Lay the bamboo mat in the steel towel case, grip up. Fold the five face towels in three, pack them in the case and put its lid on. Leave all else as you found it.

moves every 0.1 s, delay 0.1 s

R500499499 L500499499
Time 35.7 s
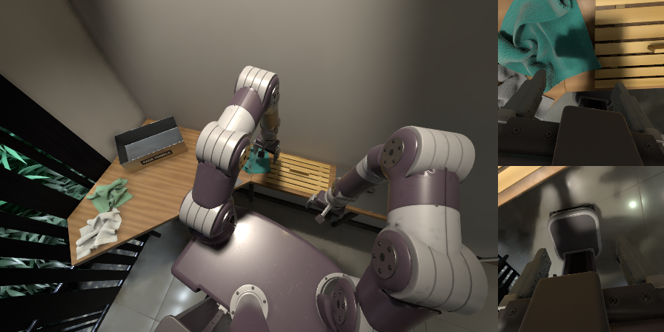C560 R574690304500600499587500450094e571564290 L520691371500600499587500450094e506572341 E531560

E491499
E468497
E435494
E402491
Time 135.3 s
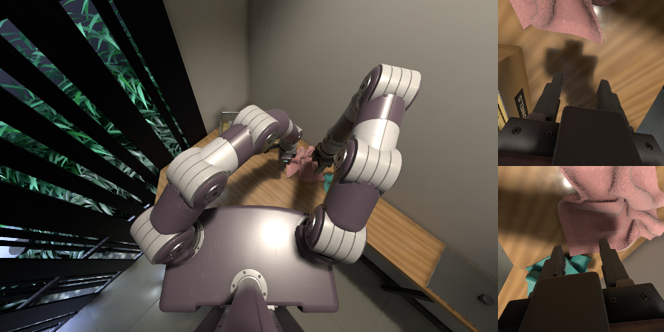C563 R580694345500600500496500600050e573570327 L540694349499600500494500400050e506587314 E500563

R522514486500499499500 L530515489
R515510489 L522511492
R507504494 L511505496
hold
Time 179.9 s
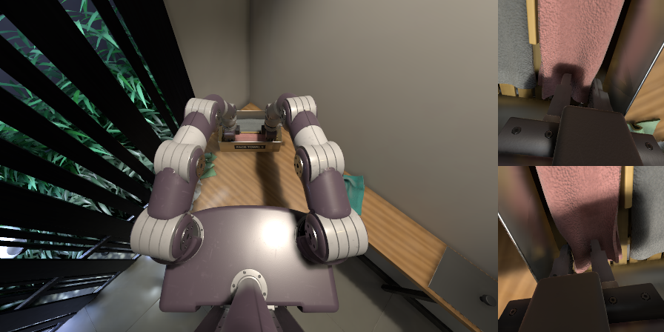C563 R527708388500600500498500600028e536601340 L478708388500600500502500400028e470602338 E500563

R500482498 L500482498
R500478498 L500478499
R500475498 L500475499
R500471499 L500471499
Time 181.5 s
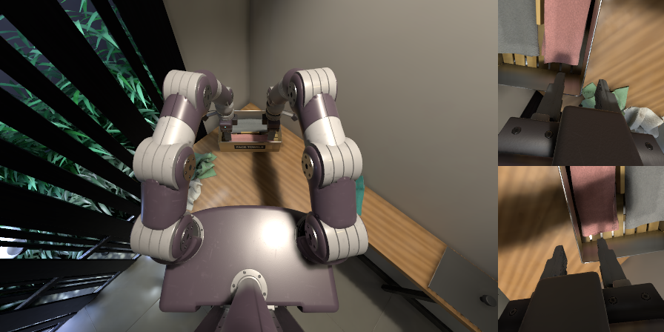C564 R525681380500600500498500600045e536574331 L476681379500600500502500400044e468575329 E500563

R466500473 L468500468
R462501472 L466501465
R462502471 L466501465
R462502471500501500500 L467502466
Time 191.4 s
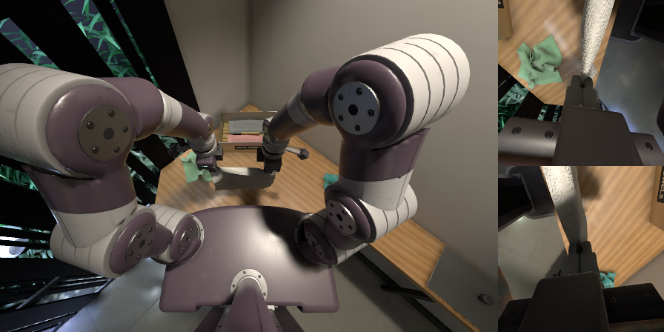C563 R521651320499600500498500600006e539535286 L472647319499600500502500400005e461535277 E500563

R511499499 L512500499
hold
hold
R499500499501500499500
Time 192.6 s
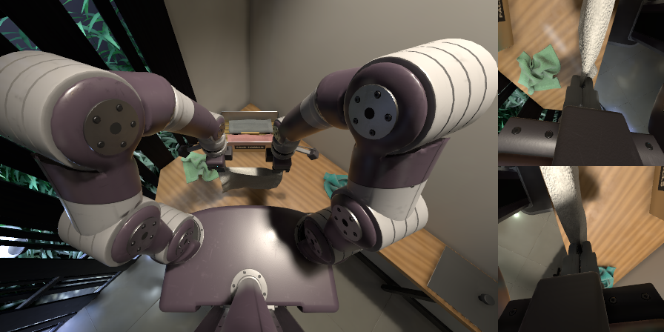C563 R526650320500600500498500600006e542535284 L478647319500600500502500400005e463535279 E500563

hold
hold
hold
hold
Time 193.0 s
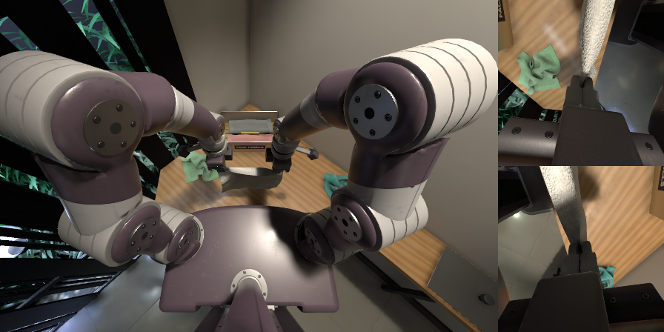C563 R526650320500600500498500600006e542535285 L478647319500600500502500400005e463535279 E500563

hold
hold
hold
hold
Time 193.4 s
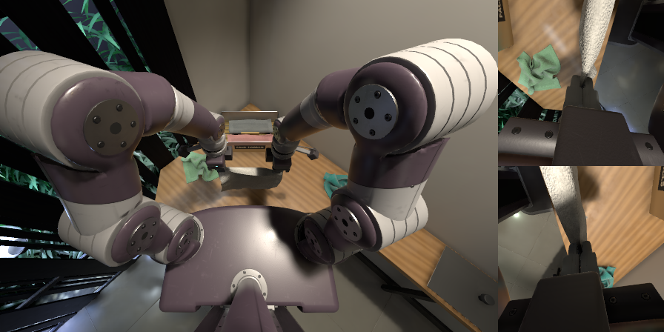C563 R526650320500600500498500600006e542535285 L478647319500600500502500400005e463535279 E500563

hold
hold
hold
hold
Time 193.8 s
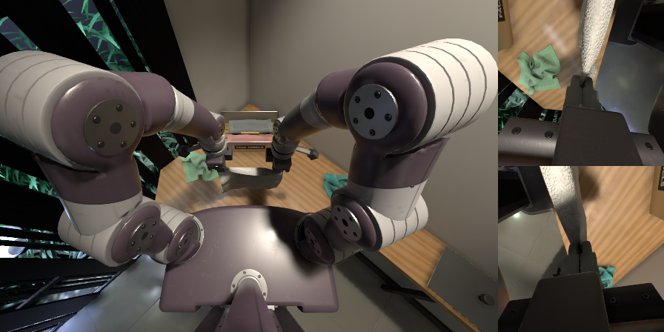C563 R526650320500600500498500600006e542535285 L478647319500600500502500400005e463535279 E500563

hold
hold
hold
R501503494 L500502494
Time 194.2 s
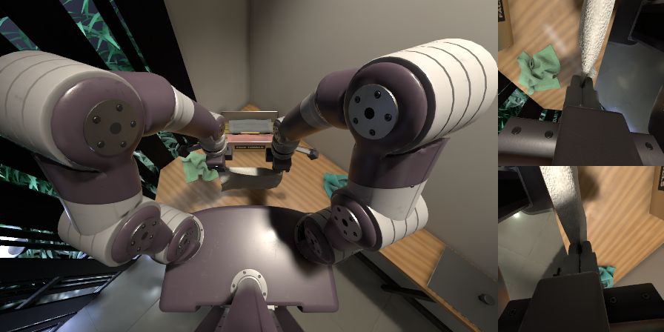C563 R526650320500600500498500600006e542535285 L478647319500600500502500400005e463535279 E500563

R501506489 L500506489
R501510485e499504498 L499510485
R500514485 L499513485
R500516490 L499516490
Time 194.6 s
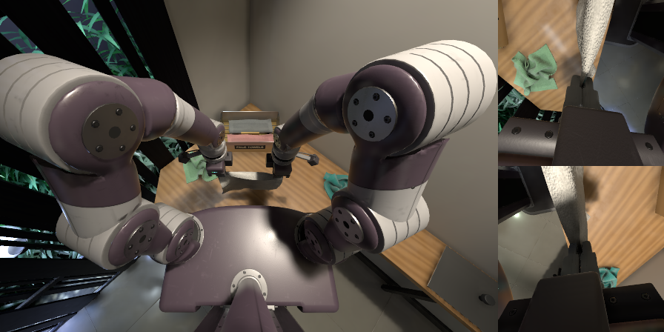C563 R527653316500600500498500600006e541534284 L478649315500600500502500400005e463534278 E500563

R500517498 L500517498
R501518506 L500518506
R501519512 L500518512
R501519514 L500519514
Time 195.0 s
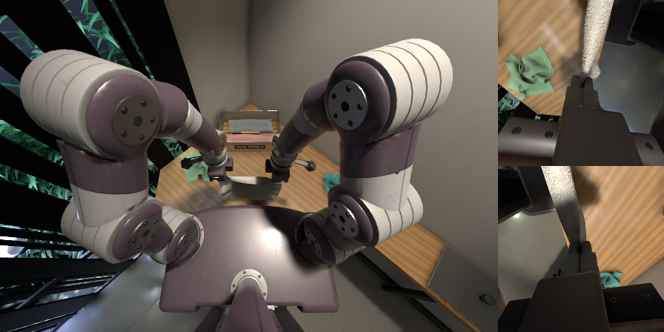C563 R527660316500600500498500600006e538538290 L478657315500600500502500400005e465537283 E500563

R500519515 L500519515
R500519516 L500518516
R500518517 L500518516
R500518518 L500518517
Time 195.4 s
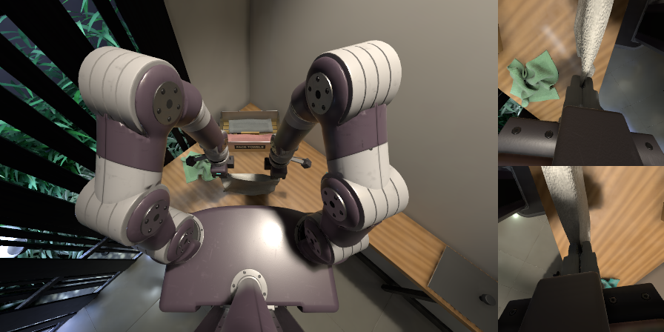C563 R527669322500600500498500600006e535544301 L478665321500600500502500400005e468543294 E500563

R501519519 L500518519
R501519520 L499518520
R500518521 L499519521
R500518521 L500518521
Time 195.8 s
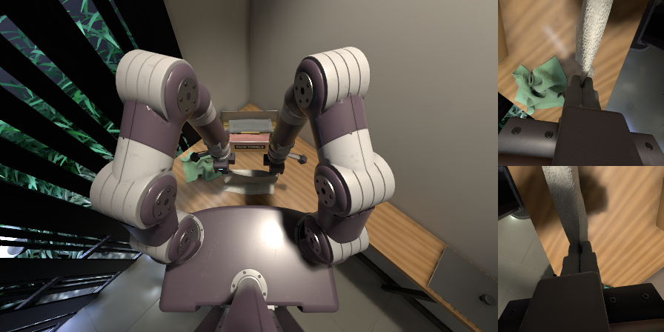C563 R527677331500600500498500600006e533552311 L478673330500600500502500400005e470549304 E500563

R501518521 L500518521
R501518521 L500518521
R500518521 L500518521
R500517521 L500517521
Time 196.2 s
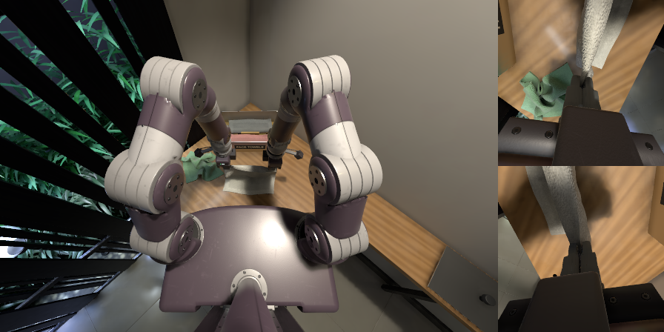C563 R526685340500600500498500600006e533560319 L478681339500600500502500400005e471558313 E500563

R500516520 L500517521
R501516520 L500517520
R501516519 L500517520
R500516519 L500517520
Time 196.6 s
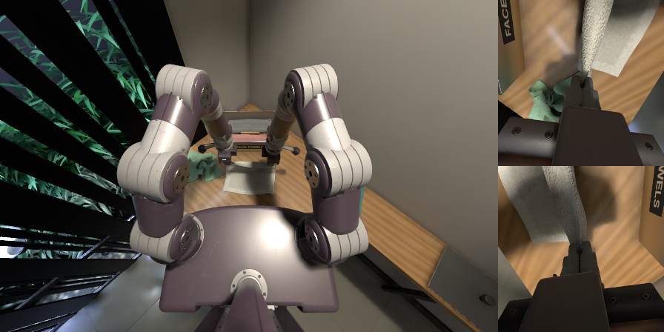C563 R526692349500600500498500600006e533568325 L477689348500600500502500400005e471566321 E500563

R500516519 L500517520
R500516519 L499517520
R500516519 L500517521
R501515519 L500517521
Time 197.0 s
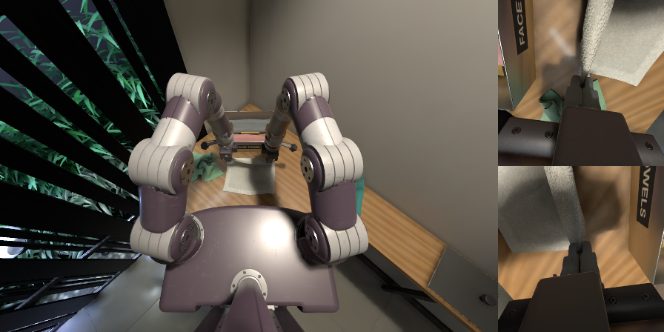C563 R526700357500600500498500600006e533576331 L477697356500600500502500400005e471575327 E500563

R501514518 L500516520
R500512515 L500513516
R500508510 L500508512
R500503505 L499504505
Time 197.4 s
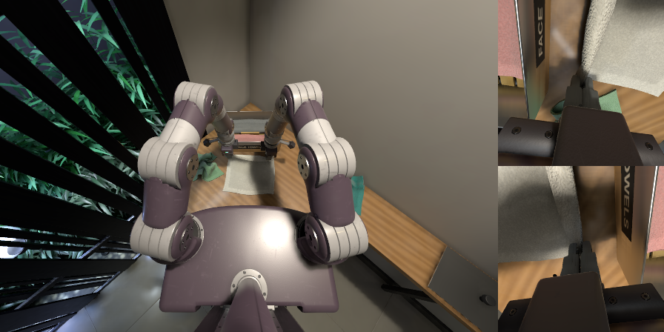C563 R526706364500600500498500600006e533584334 L477703364500600500502500400005e471584331 E500563

R500500501
L500499499
hold
hold
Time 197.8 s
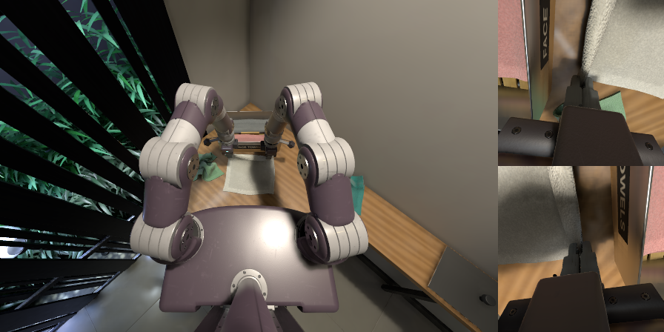C563 R526706365500600500498500600006e533586335 L477704365500600500502500400005e470585332 E500563

hold
hold
hold
R499499499
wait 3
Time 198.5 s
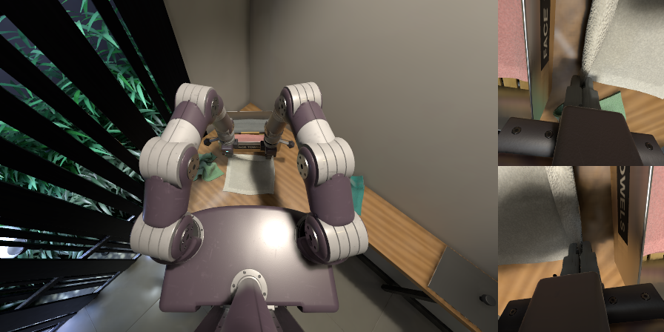C563 R526706365500600500498500600006e533586335 L477704365500600500502500400005e471585332 E500563

hold
R500498495500501500500 L500499496500501500500
R500497491500502500500 L500499493500503500500
R500497486500504500500 L500499490500505500500
R500498482500505500500 L501500487500505500500
R500499481500504500500 L501502485500504500500
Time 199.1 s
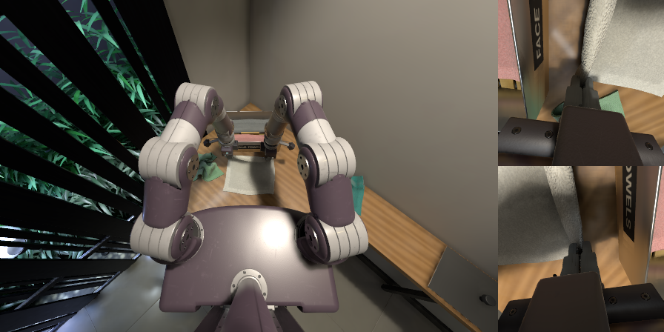C563 R526706362500600500501500600006e533584334 L477704363500600500498500400005e471584331 E500563

R501501480 L500503483
R501503481 L500505483
R500505483 L500506485
R500507485 L500509486
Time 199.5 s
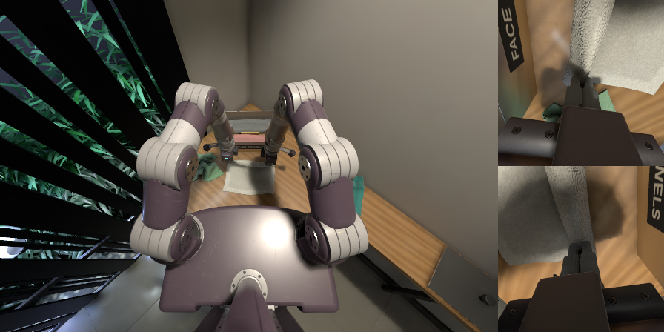C563 R526706354500600500505500600006e532582333 L477706357500600500495500400005e472584330 E500563

R500508487 L500510487
R499508490 L499509490
R499507494 L499507493
R500504497
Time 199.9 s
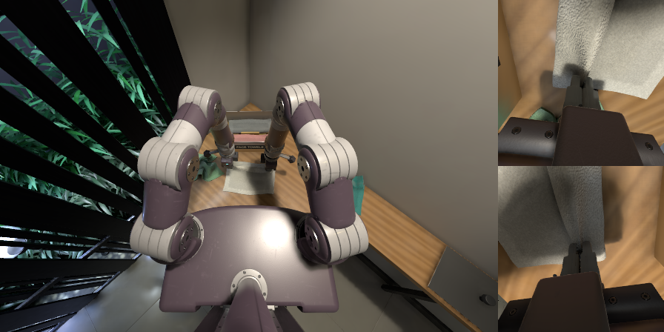C563 R526710349500600500505500600006e531584332 L477710352500600500495500400005e472586330 E500563

L500500498
R500499499
L500499499
R500499499500500500522 L500499499500500500523
hold
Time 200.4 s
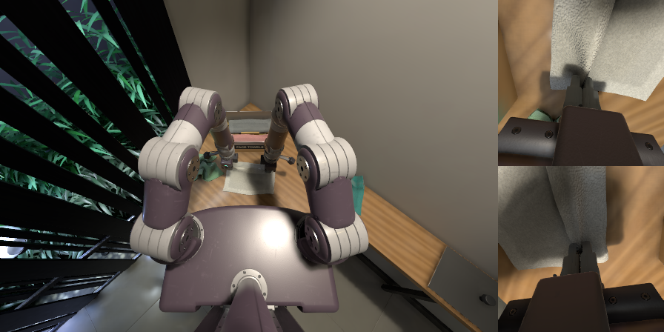C563 R526711348500600500505500600006e530585333 L477711351500600500495500400005e473587331 E500563

hold
hold
hold
hold
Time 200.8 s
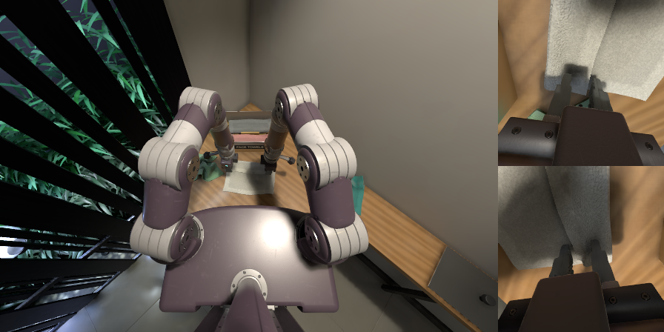C563 R526711348500600500505500600028e531585333 L477711351500600500495500400028e473587331 E500563

hold
R500494499 L500494499
R500489498500500500503 L500489498500500500503
R500484496 L500484496
R500482494500500500504 L500482493500500500504
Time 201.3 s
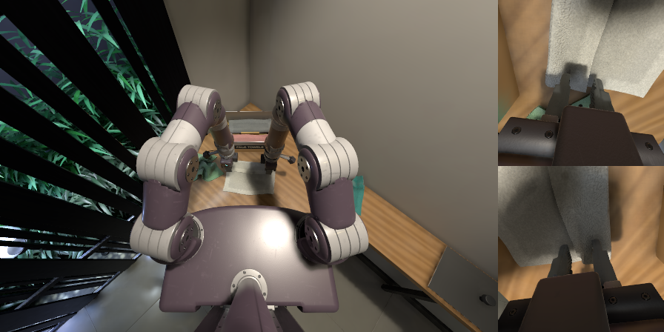C563 R526708348500600500505500600031e531583332 L477708351500600500495500400031e472585330 E500563

R500484491 L499484489
R500488487500500500505 L499489486500500500505
R501492480 L499492480
R501494474500500500505 L499494474500500500505
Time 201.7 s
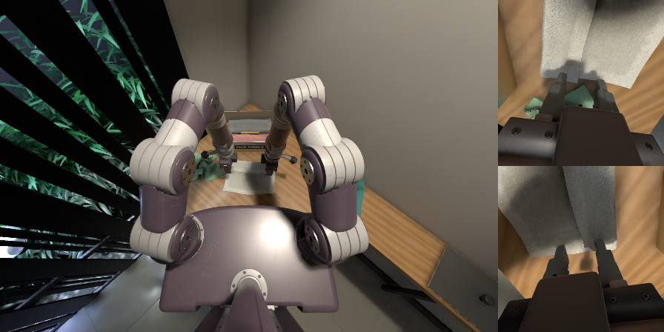C563 R526702344500600500505500600040e531577329 L477702347500600500495500400040e472578327 E500563

R501496471 L498495471
R501498471 L498498471
R500501473 L498501474
R500505475500500500504 L499505476500500500504
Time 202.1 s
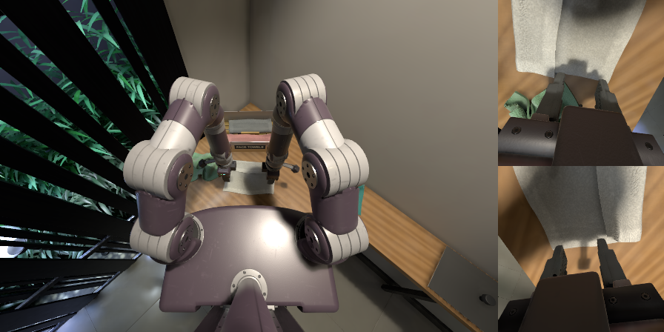C563 R527701333500600500505500600045e529574326 L477701335500600500495500400045e473575324 E500563

R499510477 L499510477
R498514478 L499513478
R498513482 L498513482
R499510487 L499510487
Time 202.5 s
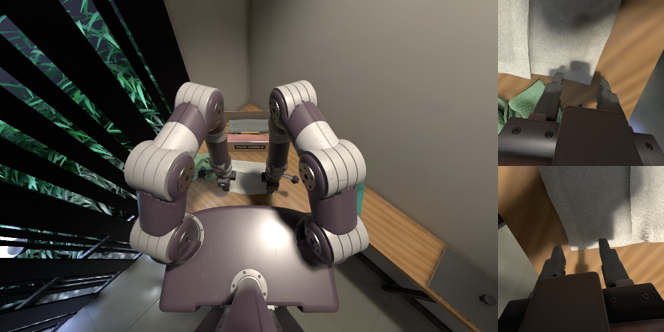C563 R526706324500600500505500600049e526578326 L476706326500600501495501400049e475578323 E500563

R500505493 L500506493
R500501497
hold
hold
R500502499 L499502499
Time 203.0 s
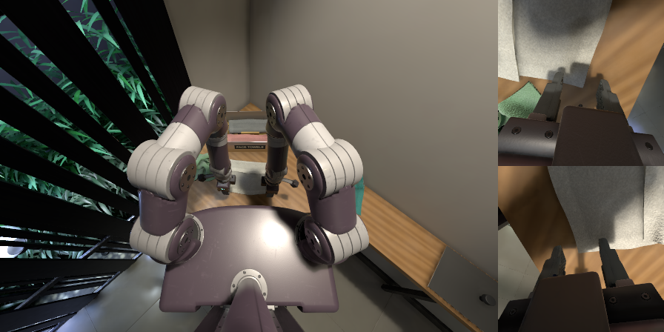C563 R526708321500600500505500600049e524581326 L476708324500600500495500400049e476581324 E500563

R500506499 L499505499
R500509499 L500508499
R500511499 L500511499
R500512499 L500512499
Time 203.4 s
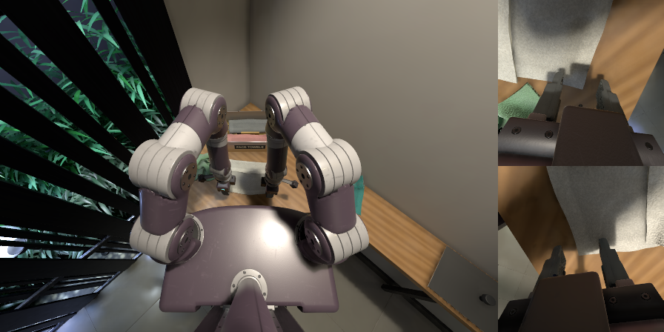C563 R526710321500600500505500600049e524583327 L476710324500600500495500400049e476583324 E500563

R501511498 L499511498
R500509499500500500500 L500509499
R500506499 L500507499
R500503499
